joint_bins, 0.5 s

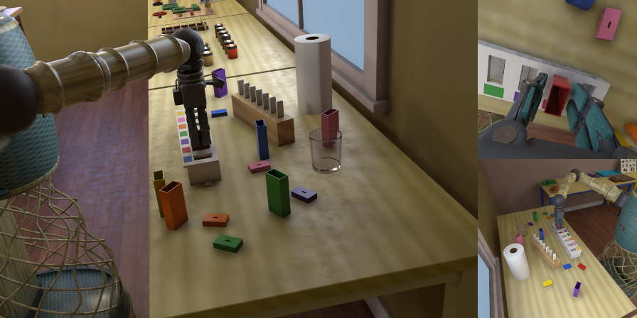R joints 111 52 73 115 102 84 -128, 663 -210 96, 0 0 -100, 15 -99 0, 43. Torso joints 554. Camera 802 -1383 604, -3 89 -45, 99 -2 -11

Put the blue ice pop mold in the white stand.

131 126 133 122 133 134 141 99 128
